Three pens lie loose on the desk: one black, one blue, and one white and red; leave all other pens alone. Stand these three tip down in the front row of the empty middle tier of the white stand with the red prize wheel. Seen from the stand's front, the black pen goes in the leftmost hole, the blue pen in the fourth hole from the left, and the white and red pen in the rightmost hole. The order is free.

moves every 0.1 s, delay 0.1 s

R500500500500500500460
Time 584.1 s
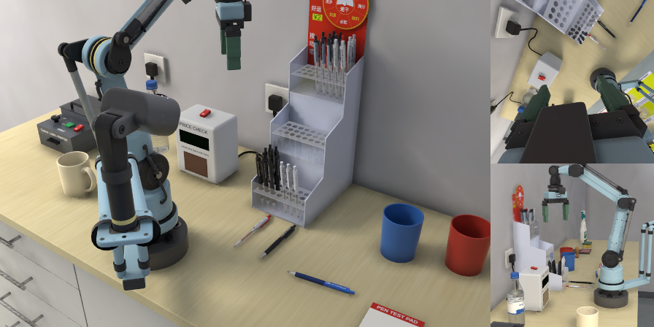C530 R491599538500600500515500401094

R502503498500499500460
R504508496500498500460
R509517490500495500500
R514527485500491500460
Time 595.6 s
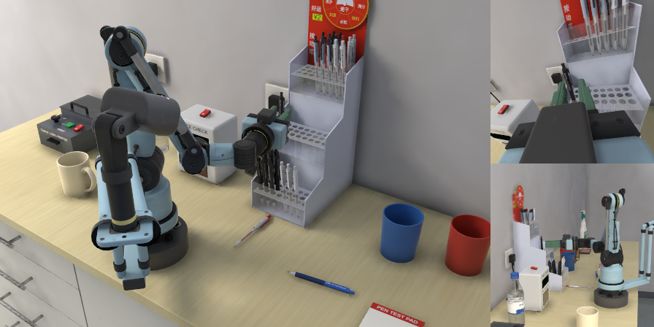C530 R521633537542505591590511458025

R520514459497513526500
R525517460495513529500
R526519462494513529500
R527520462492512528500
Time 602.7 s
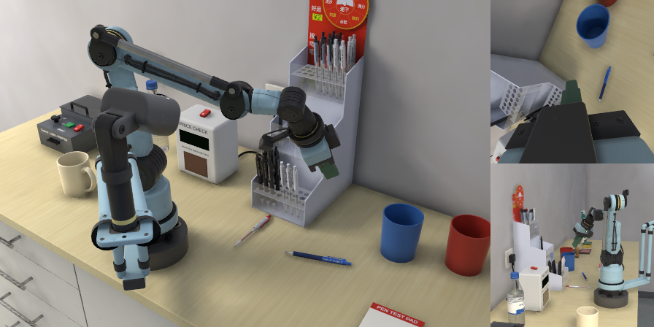C530 R543647489538587530506530405009

R501532482492510521500
R500534481492511522500
R499533481491511522500
R498531482492511522500
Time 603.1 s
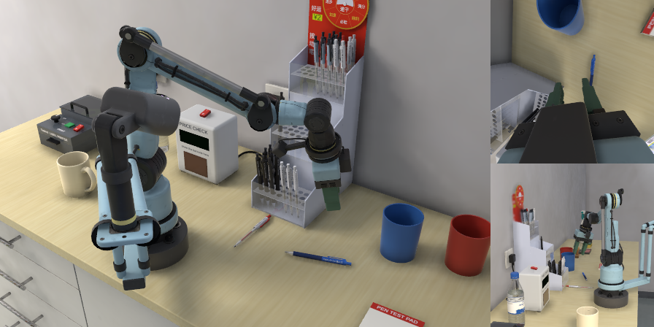C530 R543660482515598516486519403038

R497529484492509522500
R497526488494507518500
R497523491496505514500
R498517495498503508500
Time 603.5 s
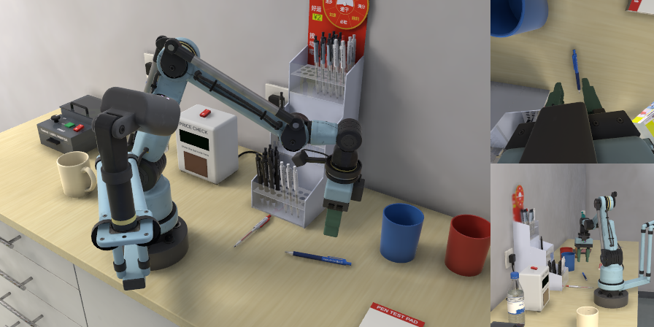C530 R542671476489599506471503404038

R499512497499501504500
R499506500
R500503500
hold
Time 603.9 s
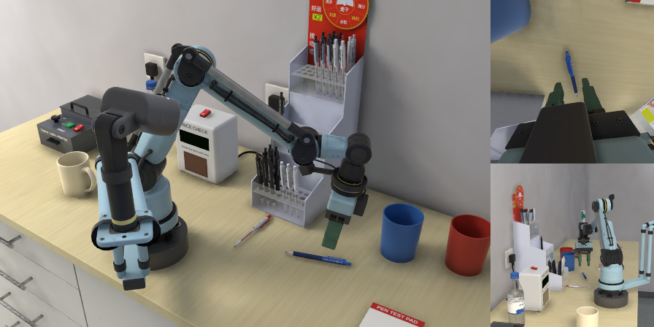C530 R542675475484598505469500405038

hold
hold
R500506501
R500513501
R500522501
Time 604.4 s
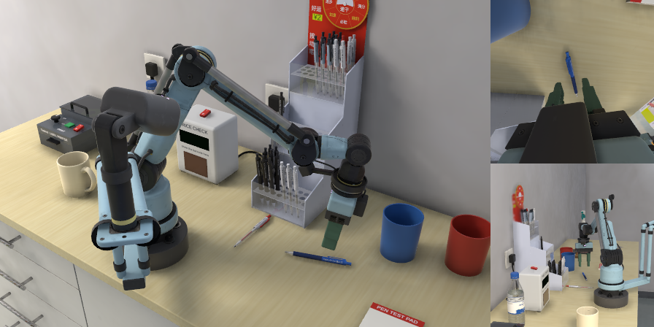C530 R542677475484599505470500405038

R501527501
R501527501
R500521501
R500512500
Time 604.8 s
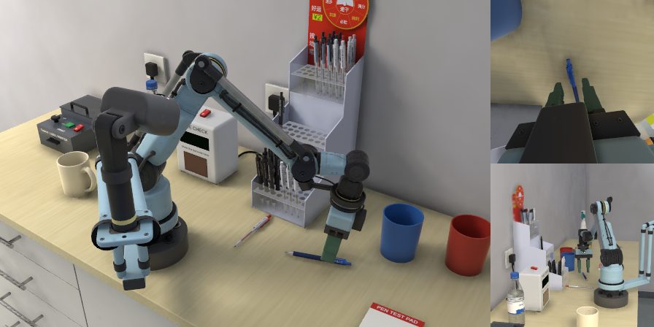C530 R542687475484599505470500405038

R500505500
hold
hold
R500500500500500500462
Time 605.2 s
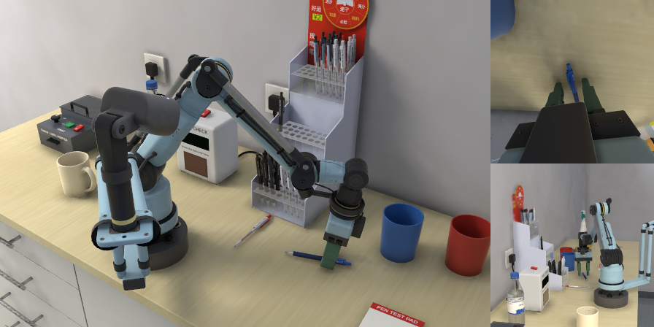C530 R542689476484599505470500405038

hold
hold
hold
hold
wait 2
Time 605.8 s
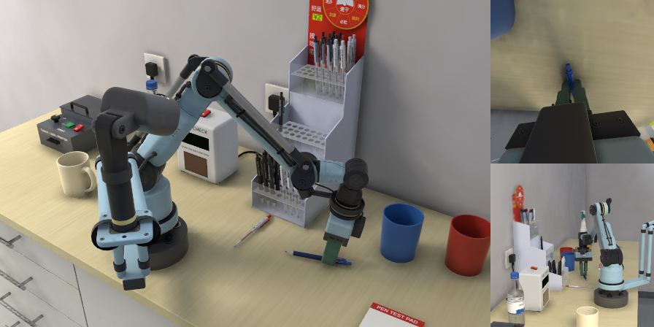C530 R542689476484599505470500405011

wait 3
R500494500
R501486502501499498500
R502473507503496494500
R503462513505493488500
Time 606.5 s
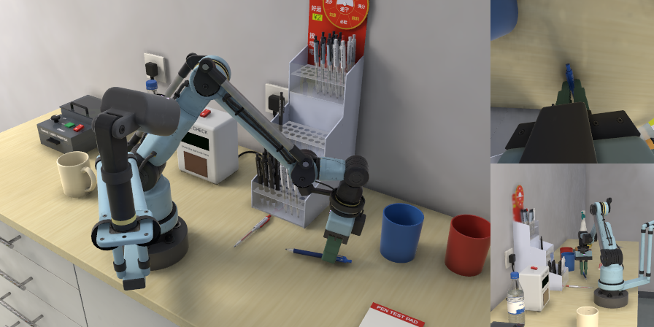C530 R542685476485599506471501404011

R502453520507489482500
R502450526508486478500
R501449530509485476500
R501450532509485475500
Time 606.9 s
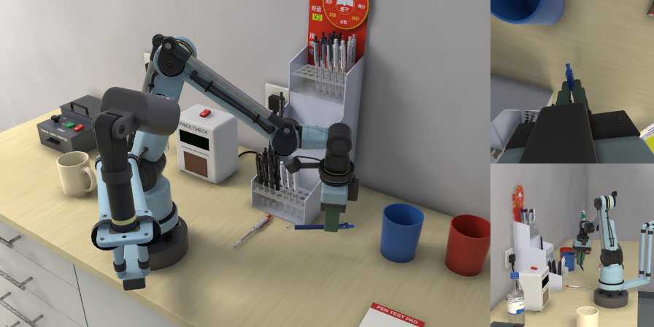C530 R543667484509598515489516402011

R499450533509485475500
R498449535509485474500
R497449536509485474500
R496449536509485473500
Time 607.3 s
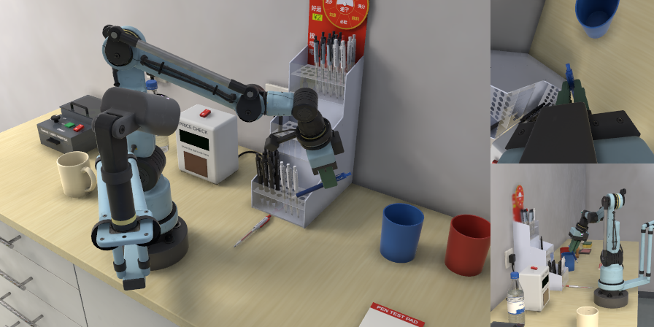C530 R542646498536588531516527405011

R495450537509486473500
R494451537509486473500
R493453538508487473500
R491456538508487473500
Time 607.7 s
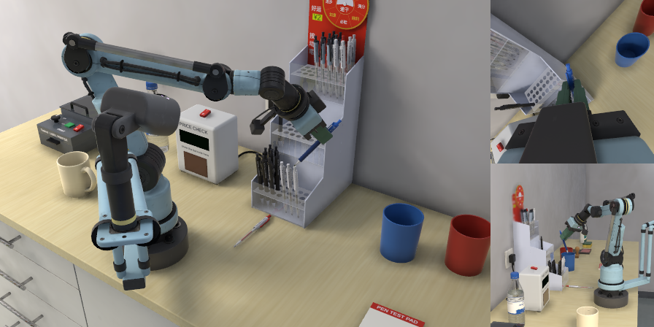C530 R540627512557566549544526414011

R489463539508487473500
R487470540507487472500
R484484540506487472500
R482496538505488474500
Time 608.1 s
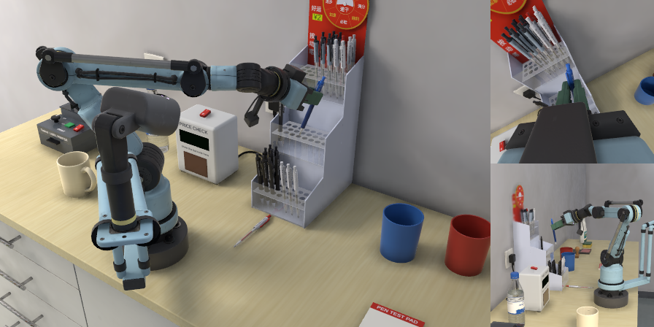C530 R535613528566537565566513426011

R485508528504491481500
R489515516503495489500
R494515507
R497511503500499498500
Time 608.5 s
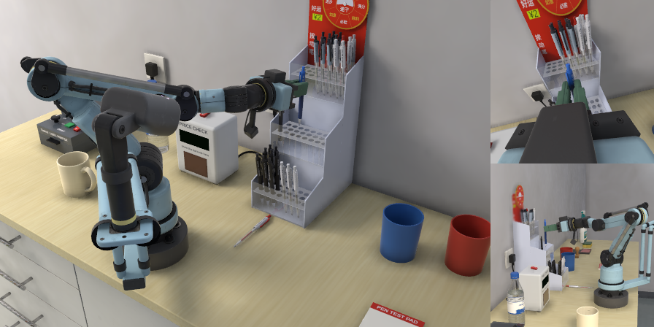C530 R530616538566517574575501433011

R500506501
hold
hold
hold
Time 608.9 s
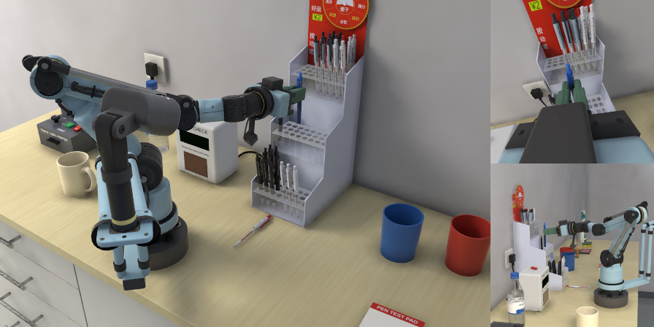C530 R530618538565517574575500434011

R500502500
R500504500
R500505500
R501506499
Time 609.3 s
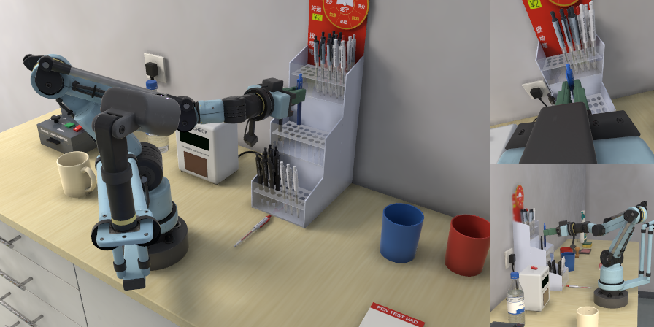C530 R530620538565517574575500434011

R501506499
R501506500
R500505500
R500506500
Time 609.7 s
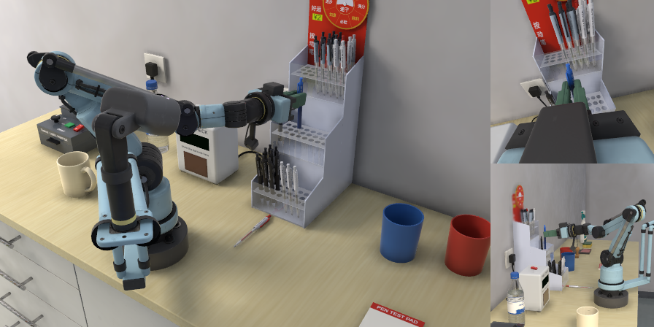C530 R530622538565517574575500434011

R500506500
R500506500
R500505500
R500506500
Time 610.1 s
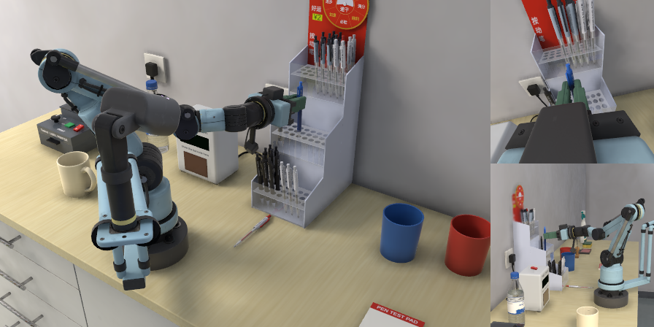C530 R530624538565517574575500434011

R500506500
R500506500
R500505500
R500506500
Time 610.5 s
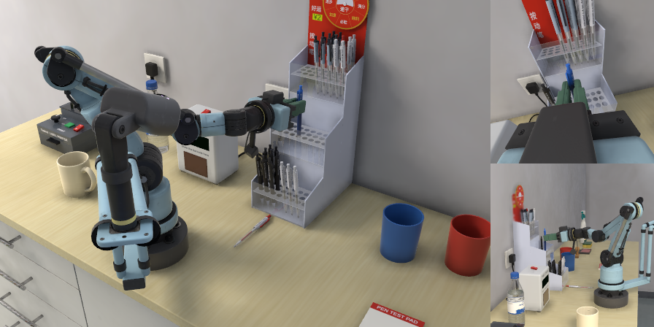C530 R530627538565517574575500434011

R500506500
R500506500
R500506500
R500506500
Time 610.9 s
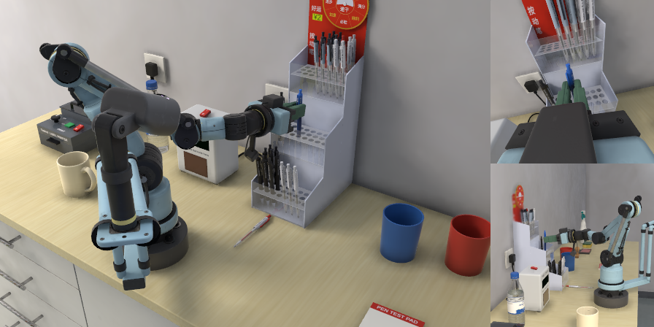C530 R530629538565517574575500434011

R500506500
R500505500
R500506500
R500506500
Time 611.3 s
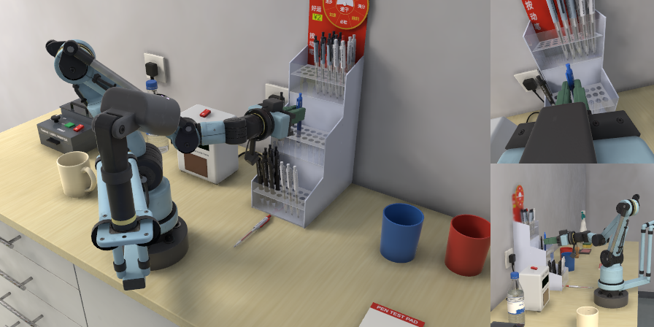C530 R530631538565517574575500434011

R500504500
R500502500
hold
hold
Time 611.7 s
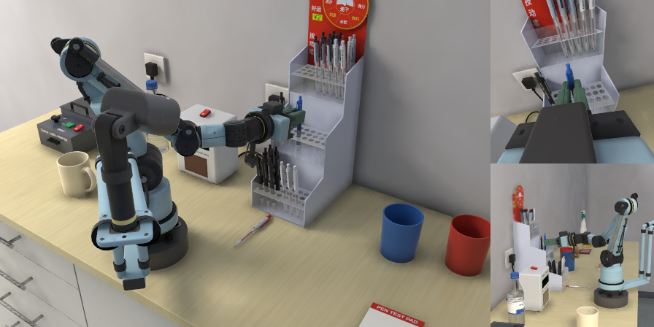C530 R530633538565517574575500434011

R500500500500500500514
hold
hold
hold
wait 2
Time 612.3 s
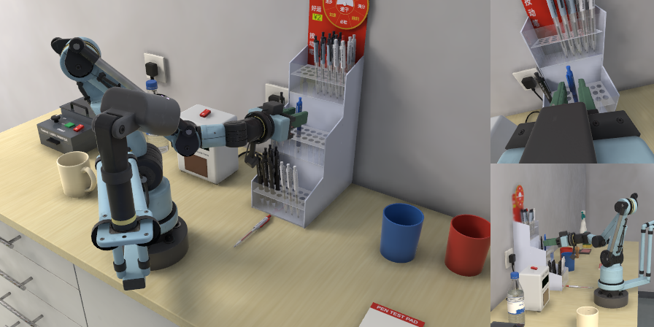C530 R530633538565517574575500434025

hold
hold
hold
hold
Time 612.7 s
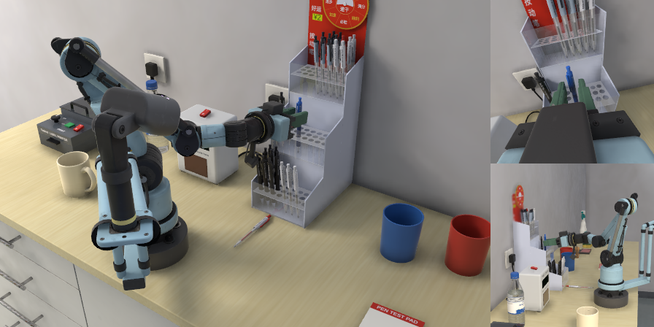C530 R530633538565517574575500434025

R498499498
R495498495499499501500
R487499492497497504500
R479503491495494507500
R468510494492490513500
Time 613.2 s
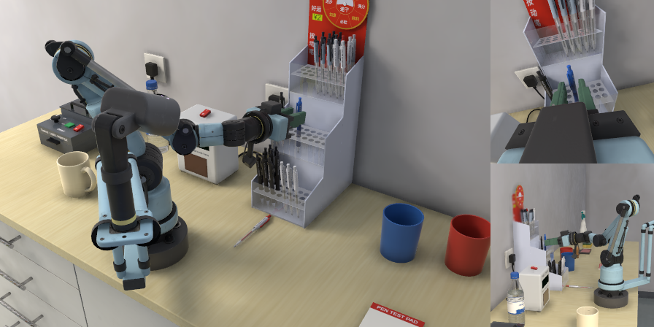C530 R526632536563521575577500436025

R460517497490487519513
R454521501487486522500
R451523503486486522500
R452524503484487521500
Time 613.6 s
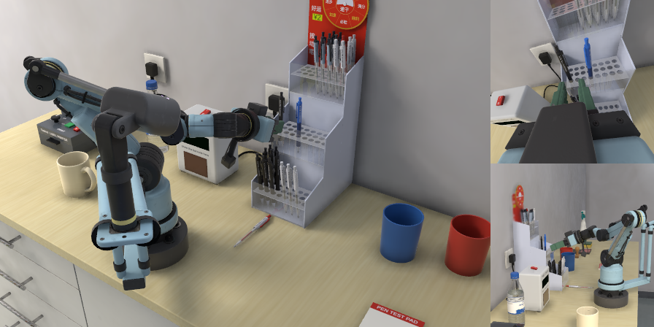C530 R510639535541546579585512449025

R455525500482488520500
R463528492479490519500
R473530485477493517500
R488532477474496514500
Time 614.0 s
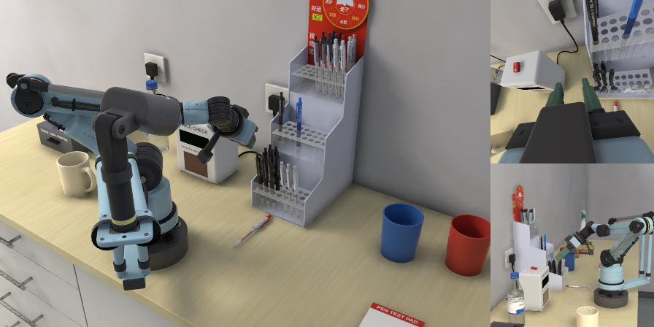C530 R494649533514573567587523457038

R500533471472499511500
R511533467472501508500
R518531465472503505500
R524529465472504503500
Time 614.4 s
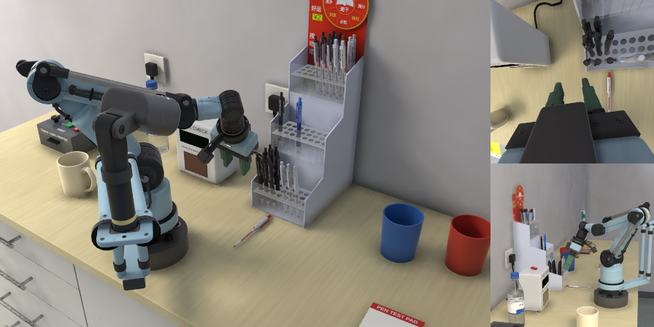C530 R495663521502593536584518449038

R526526467474504502500
R522522474480503501500
R516518482486502501500
R508513490492501500500
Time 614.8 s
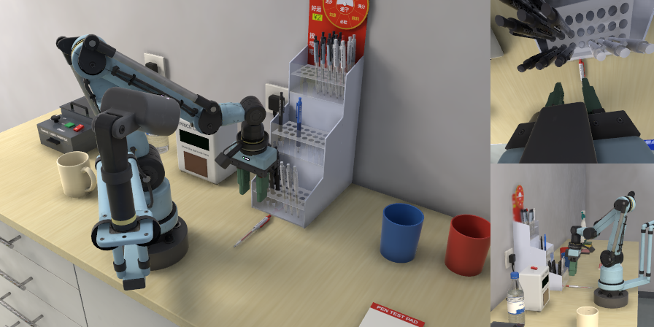C530 R504673509500600505581503442038

R504509496
R501505499
hold
hold
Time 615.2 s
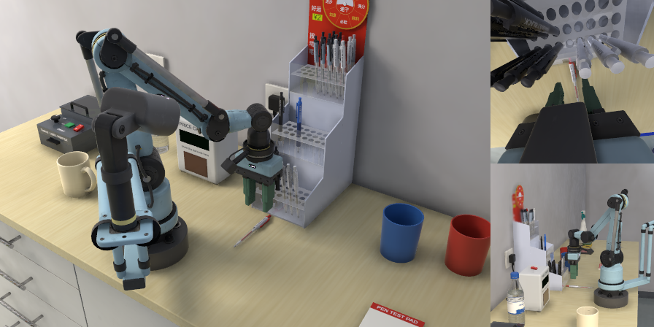C530 R505676508500600500581500441038

hold
R500506499500501500500
R500513497
R500522496
R500527497
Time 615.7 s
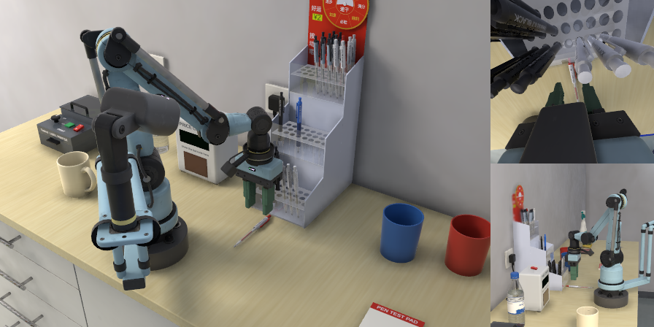C530 R505679507500600500581500441038

R500526498
R500520499
R500512500
R500506500
